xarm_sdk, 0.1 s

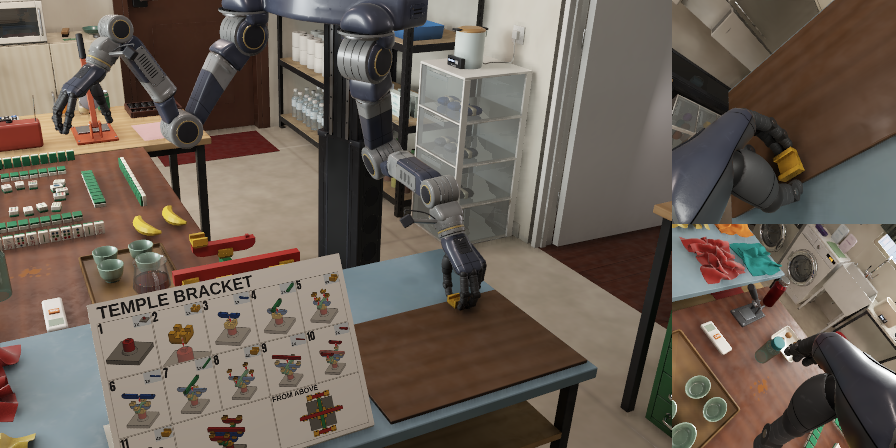R 521 -281 319, 0 0 -100, 100 0 0, 96, tips 15 -12 123, 21 106 124, 4 106 125, -13 107 122, -28 104 102. L 151 555 26, 0 0 -100, -34 -94 0, 39, tips 15 -20 124, 24 -74 125, 6 -74 126, -10 -40 66, -21 -39 60. Base. Camera 1340 1281 837, -67 -61 -42, -68 73 1
right.set_servo_cartesian([520.6, -280.7, 318.6, -179.9, 0.0, 90.0])
right.set_gripper_position(850)
right.move_thumb(14.9, -12.0, 123.1)
right.move_index(21.1, 105.6, 124.2)
right.move_middle(3.9, 106.2, 125.3)
right.move_ring(-12.6, 106.7, 121.6)
right.move_little(-28.2, 104.4, 102.2)
left.set_servo_cartesian([150.8, 554.5, 26.0, 179.9, 0.2, -19.7])
left.set_gripper_position(345)
left.move_thumb(15.1, -19.9, 124.1)
left.move_index(23.6, -73.7, 125.3)
left.move_middle(5.8, -74.0, 125.6)
left.move_ring(-9.7, -40.1, 65.8)
left.move_little(-21.3, -39.1, 59.8)
base.move(0.0, 0.0, 0.0)

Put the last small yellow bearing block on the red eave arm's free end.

right.set_servo_cartesian([520.5, -280.7, 318.7, -179.8, 0.0, 90.0])
left.set_servo_cartesian([151.0, 554.5, 26.2, 179.9, 0.2, -19.8])
left.set_gripper_position(275)
left.move_thumb(15.1, -23.9, 124.1)
left.move_index(23.6, -69.2, 125.3)
left.move_middle(5.8, -69.0, 125.6)
left.move_ring(-9.7, -40.2, 66.0)
left.move_little(-20.9, -39.1, 59.2)
base.move(0.1, 0.0, 0.0)
